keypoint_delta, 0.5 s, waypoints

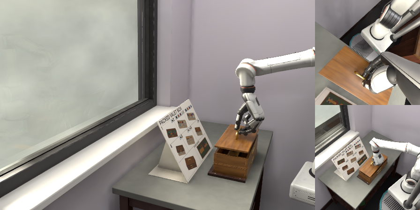R 402 522 1430, -45 87 21, 79 50 -35, 4, tips 21 53 176, 33 79 178, 9 79 178, -15 61 79, -31 60 72. Base. Camera 703, 0 27 96, 100 -1 0

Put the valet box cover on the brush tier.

R500514500503503498496498501t501522492i498488496m500488493r500501500l501500500
